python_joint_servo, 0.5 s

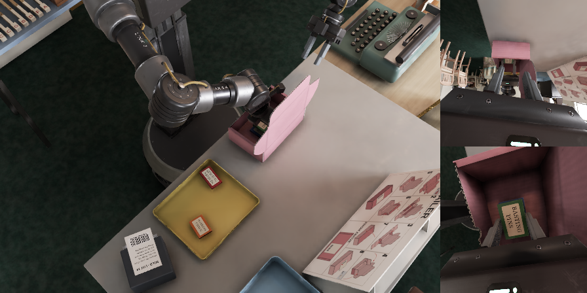R joints 80 18 -113 95 -48 -6 -109, 480 -61 44, -2 30 -95, 100 5 0, 49. L joints 70 53 -90 111 -37 7 47, 480 156 157, 9 -74 -67, 99 -2 15, 40. Torso joints 866. Camera 969 -687 1270, -38 32 -87, 72 69 -6
right.servo_j([1.404, 0.320, -1.972, 1.662, -0.833, -0.099, -1.902])
right.gripper.move(0.049)
left.servo_j([1.213, 0.921, -1.564, 1.937, -0.651, 0.124, 0.828])
left.gripper.move(0.040)
torso.move(0.866)

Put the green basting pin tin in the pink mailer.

right.servo_j([1.378, 0.321, -1.982, 1.632, -0.811, -0.104, -1.934])
right.gripper.move(0.064)
left.servo_j([1.214, 0.919, -1.564, 1.936, -0.651, 0.124, 0.829])
